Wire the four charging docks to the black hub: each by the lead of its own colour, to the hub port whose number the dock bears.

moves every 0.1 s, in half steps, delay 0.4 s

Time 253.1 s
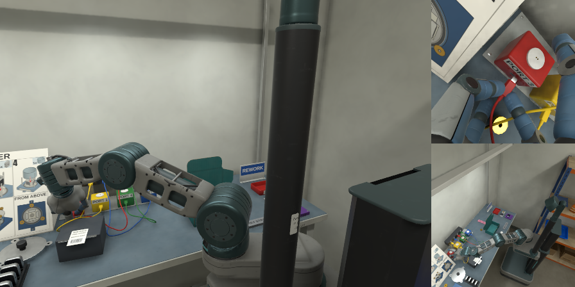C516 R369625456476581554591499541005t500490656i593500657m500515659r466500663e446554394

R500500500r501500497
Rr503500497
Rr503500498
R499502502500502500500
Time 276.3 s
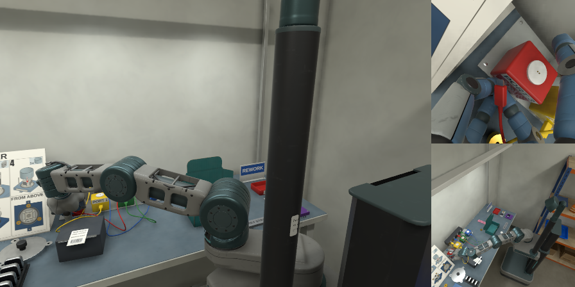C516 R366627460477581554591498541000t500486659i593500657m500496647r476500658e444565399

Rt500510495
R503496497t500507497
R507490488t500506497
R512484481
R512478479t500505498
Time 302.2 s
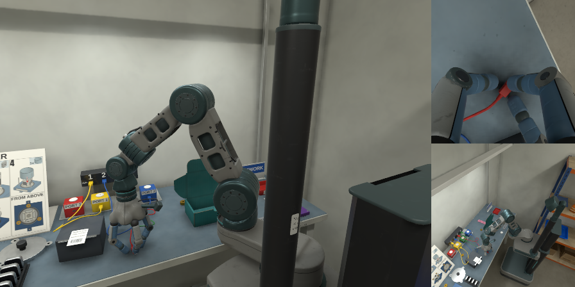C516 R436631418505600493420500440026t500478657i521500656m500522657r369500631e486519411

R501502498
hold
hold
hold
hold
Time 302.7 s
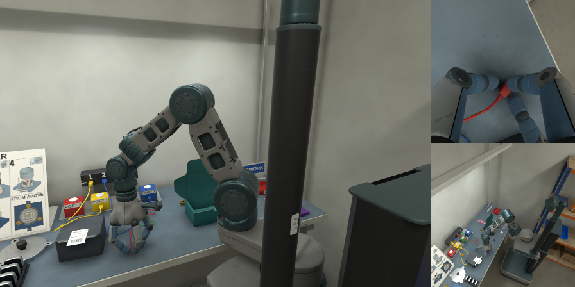C516 R436631418505600493420500440026t500478657i521500655m500522657r369500631e486519411

Rt500503500m500498500
hold
Rm500498500
Rt500503500m500498500
Rt500503500m500498500
Rm500498500
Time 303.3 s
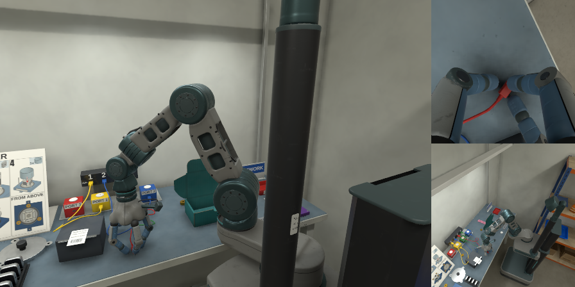C516 R436631418505600493420500440022t500480657i521500655m500521657r369500631e486519411

Rt500503500m500498500
Rt500503500m500498500
Rt500503500m500498500
Rt500503500m500498500
Rt500503500m500498500
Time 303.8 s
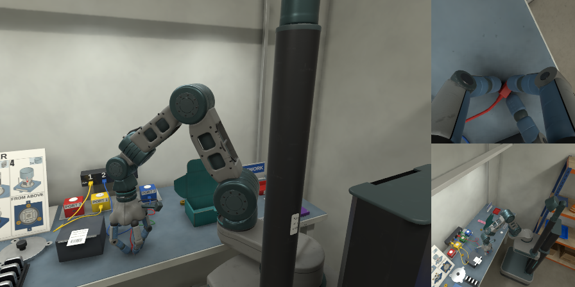C516 R436631418505600493420500440017t500483657i521500655m500519657r369500631e486519411

Rt500503500m500498500
R500500500t500503500m500498500
R500490500t500503500i501500501
R500478500t500504499
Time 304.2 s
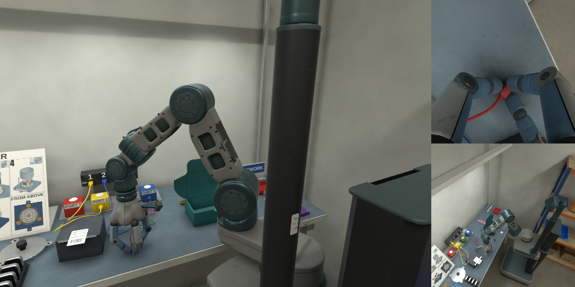C516 R437631418505600493420500440011t500487658i521500656m500517658r369500631e486519411

R502472501t500505498m500498500
R500474500t500505497
R500484500t500502498
Rt500499499m500498500
R500498500
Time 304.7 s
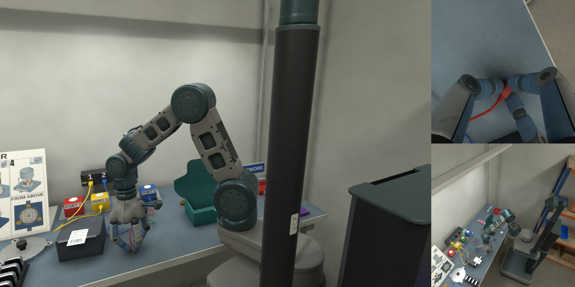C516 R437628418505600493420500440010t500488658i522500657m500517658r369500631e489518410

hold
R502496501t500506497i538500508m500486493r507500507
R504478501t500520488i597500486m500465477
R507458505t500531476i586500488m500452458
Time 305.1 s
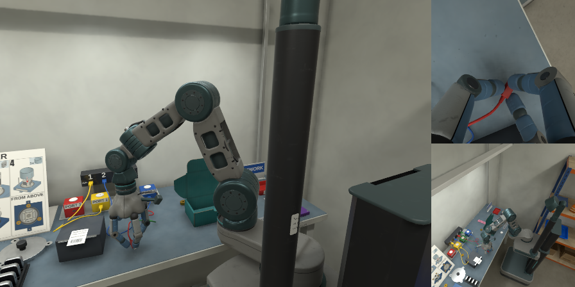C516 R437625418505600493420500440011t500489657i522500657m500519660r369500631e490517410

R505446508502502501500t500535472i553500486m500450452r506500506
R502444511501510503500i510500495r507500506
R498454512504530506500t500532474i495500503
R495462513509550510500i493500504r507500505
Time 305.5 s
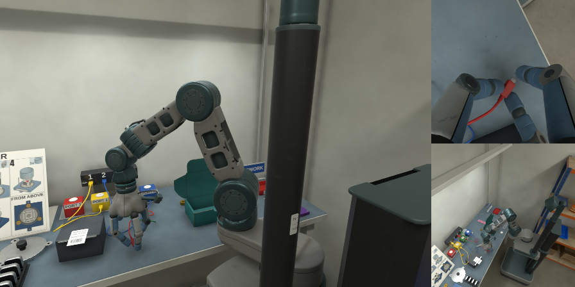C516 R437622418505600493420500440007t500489657i576500663m500515658r375500637e493516410

R496464511510560513500r507500505
R493462512508564514500i496500502r507500505
R492460516506566517500i497500501r507500505
R489458517504566519500i497500501r507500505
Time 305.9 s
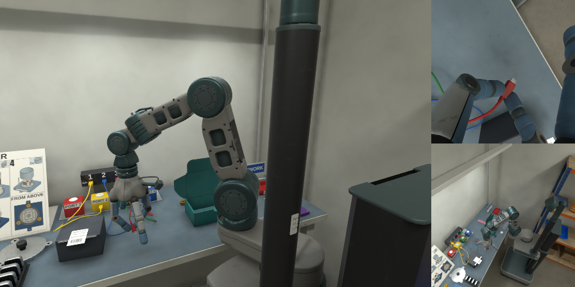C516 R437612420502600494414499449005t500490656i605500652m500515658r381500642e498514409

R487460516501566520500r507500505
R480464518501566520500r507500504
R476468518498566521500r508500504
R471470519496566522500
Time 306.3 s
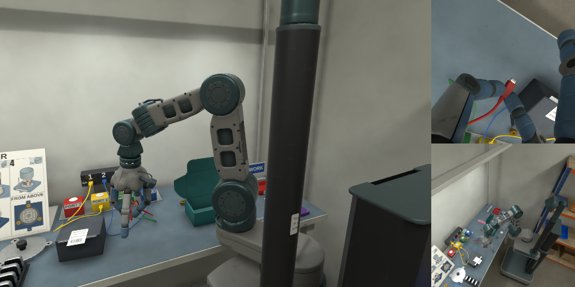C516 R435604423490600502401491493005t500490655i599500655m500515658r388500648e506512404

R464472520496566520500r506500503
R459478523495566518500
R451484522493566517500
R448486523493566519500
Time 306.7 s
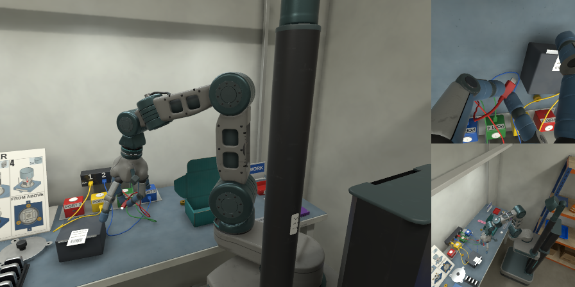C516 R431596427479597510412477540005t500490655i597500656m500515658r397500653e511512400

R446488522492564521500
R444490521491564522500
R442492522491564524500
R441492524490564526500
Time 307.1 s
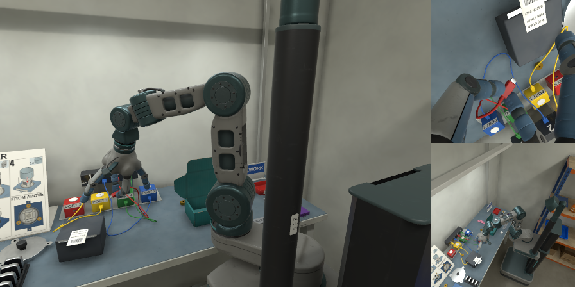C516 R422591432473594518445469578005t500490655i597500656m500515658r402500656e506512398

R441492524490564526500
R443494521489562528500
R444496521488560530500
R446498522488560530500
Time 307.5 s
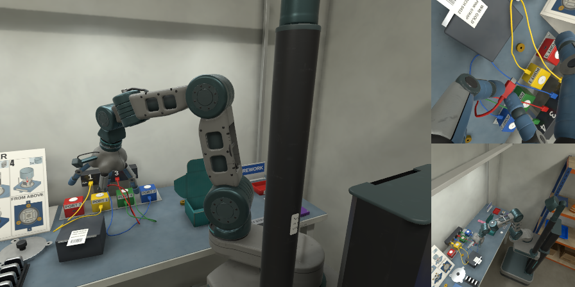C516 R408588438468591527500471596005t500490655i597500656m500515658r402500656e494514397

R439504525491560529500
R428512526496560526500
R417524530503558520500
R417534530507552516500
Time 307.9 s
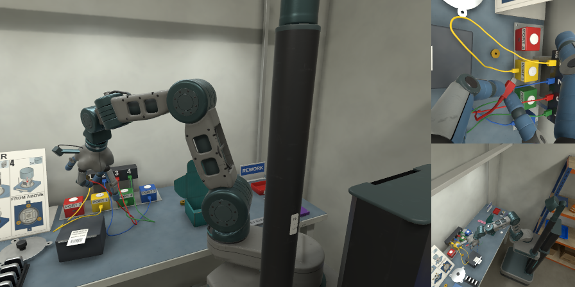C516 R396587443465587535548485587005t500490655i597500656m500515658r402500656e484517397

R435534524506540511500
R458524514506526507500
R482510508505512504500
hold
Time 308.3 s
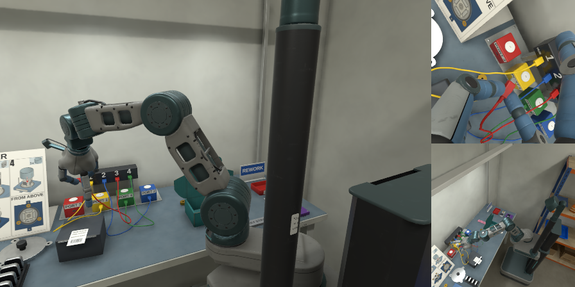C516 R380591450468582548581498558005t500490655i597500656m500515658r402500656e463530395

R500498500
R500500500502500501500
hold
R500500500
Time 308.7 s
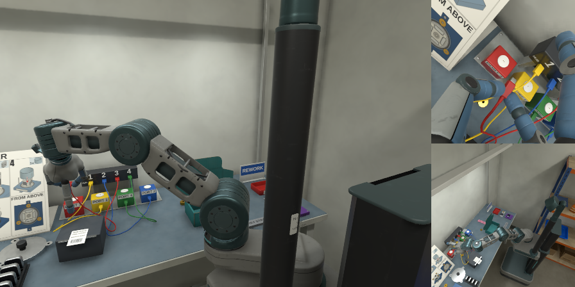C516 R373595453474579555590500543005t500490655i597500656m500515658r402500656e454539394

Rt500530478i496500502m500450451r505500501
Rr507500502
Rr524500508
Rt500531478r524500507
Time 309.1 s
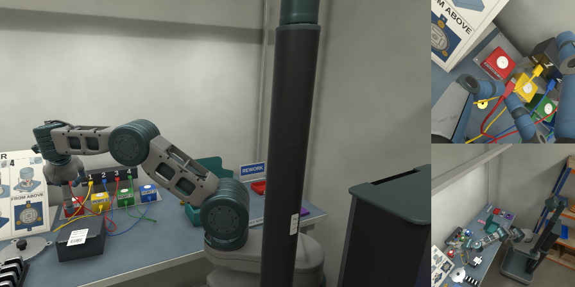C516 R373595453473579556590500543005t500490655i597500656m500515658r402500656e454539393

Rr524500506
Rr524500503
Rr524500502
Rr524500500
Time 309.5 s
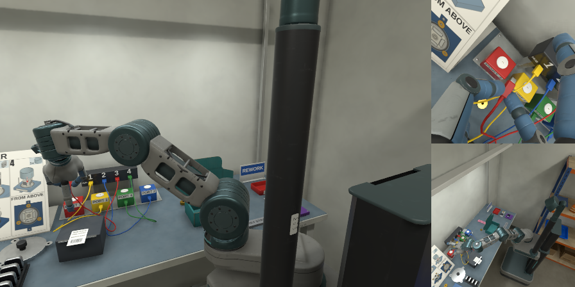C516 R373595453473579556590500543005t500490656i594500657m500515658r415500660e454539393

Rt500531477r524500498
hold
hold
hold
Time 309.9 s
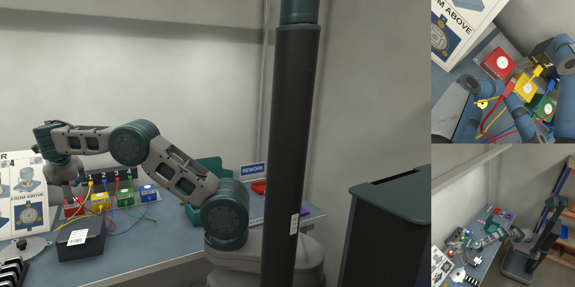C516 R373595453473579556590500543005t500490656i594500658m500515658r444500665e454539393

hold
R497518501
R496538505499502497500
R493554506
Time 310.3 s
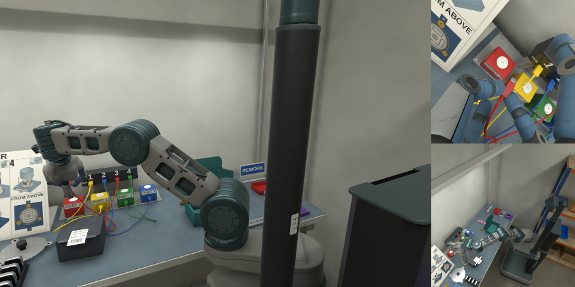C516 R373595453473579556590500543005t500490656i594500658m500515658r463500663e454539393

R493558508499502497500
R493560506499502497500
R493560508499502497500
R493560508499502497500
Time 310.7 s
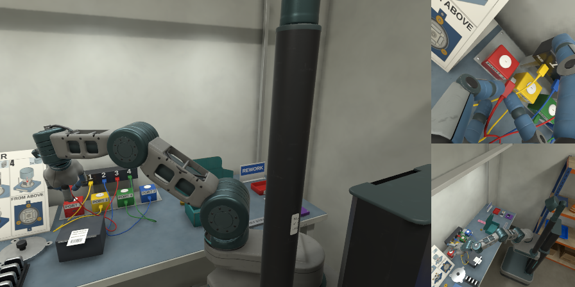C516 R372602454475579555590499543005t500490656i594500658m500515658r463500663e452542394

R493558506499502497500
R494552504499502497500
R495544502
R497536501
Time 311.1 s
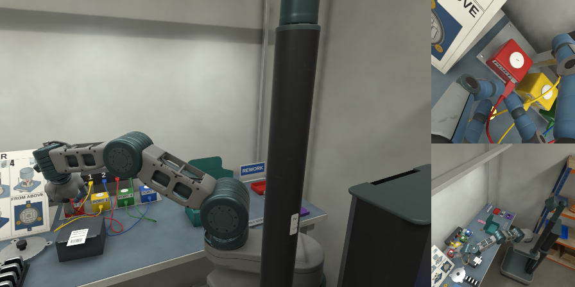C516 R370615455478580555591497541005t500490656i594500658m500515658r464500663e448550396

R500530500
R500518500
Rr509500496
Rr509500496
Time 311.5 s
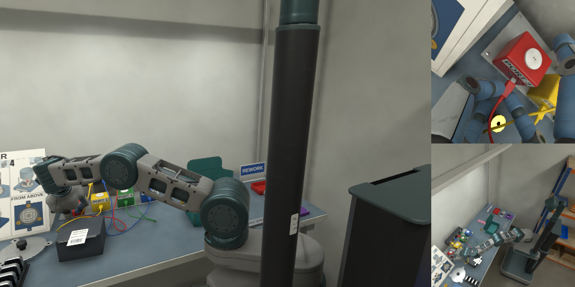C516 R369624456479581555592496540005t500490656i594500658m500515658r464500663e446556397

R501506503r509500495
Rr506500496
Rr501500499
Rr499500500
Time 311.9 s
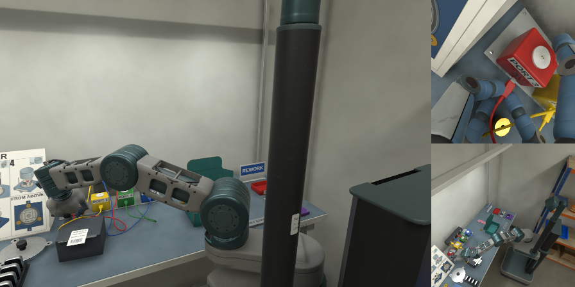C516 R369627456479581555591496540005t500490656i594500658m500515658r471500660e445557397

hold
R499500502499500502500
R499500504499498504500
R497500507
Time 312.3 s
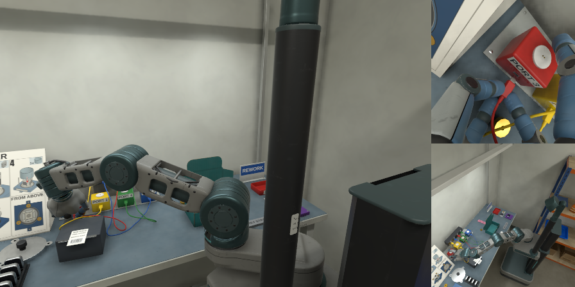C516 R369627456479581555591496540005t500490656i594500658m500514658r478500657e445557397

R496500509
R496500509
R497500507
R498498506
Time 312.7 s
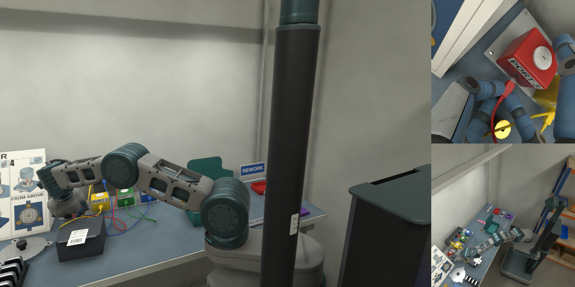C516 R369627457478581554591498541005t500490656i594500658m500515658r477500657e446556398

R498498506
R496496505
R496496505
hold
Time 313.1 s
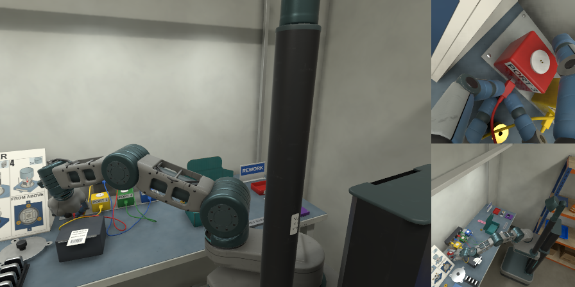C516 R368627458478581554591498541005t500490656i594500658m500515658r476500657e446557399

hold
R495498507503500503500
R495498509505500504500
R494496510505500504500
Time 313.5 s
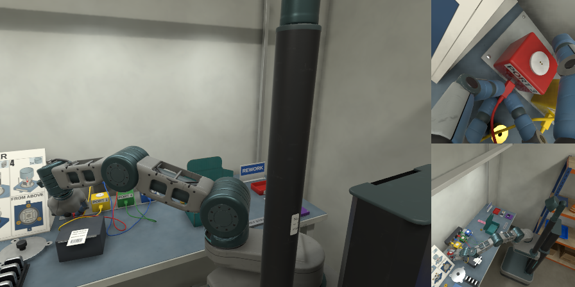C516 R368627458478581554591498541005t500490656i594500658m500515658r476500657e445558399

R494496510506500502500
R494496510
R494494510503500503500
R496494511499500508500
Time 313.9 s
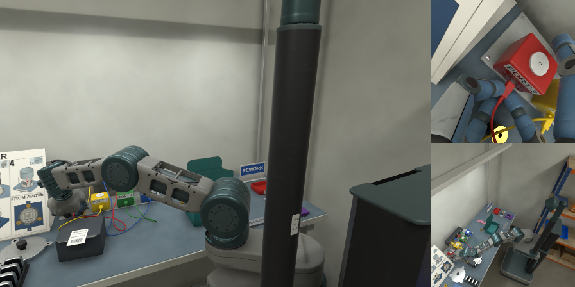C516 R368627458477580555591498541005t500490656i594500658m500515658r476500657e445558398

R496494511498498512500
R496498511498498510500
R496500511500500506500
R493502512503500499500
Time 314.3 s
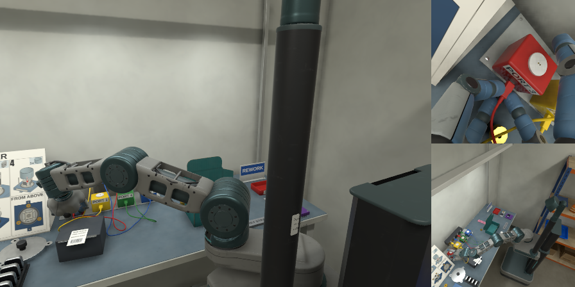C516 R368627458476579556592499540005t500490656i594500658m500515658r476500657e446557398

R491502512505500491500
R490500513509500488500
R492500510508500490500
R496500505504500495500
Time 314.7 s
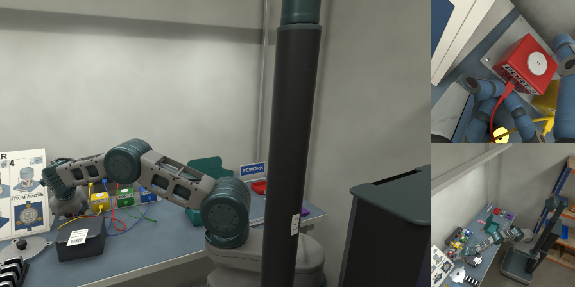C516 R368627458473579555591503541005t500490656i594500658m500514658r476500657e447554399

R497496507
R496494509500498504500
R498494510498498510500
R499494508494500515500
